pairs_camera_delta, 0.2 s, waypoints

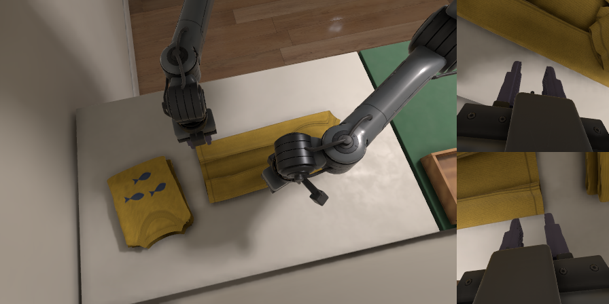R -77 -31 737, 3 33 94, -97 25 -6, 34. L 129 76 692, 3 34 94, 85 -51 15, 34. Base. Camera 764, -3 -33 -94

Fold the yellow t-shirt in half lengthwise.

R: position x=+2 y=+7 z=-2 rotation rx=-0.1 ry=-0.8 rz=-2.4 | L: position x=+0 y=+0 z=+0 | base forward=-1 left=+9 turn_left=-1.9
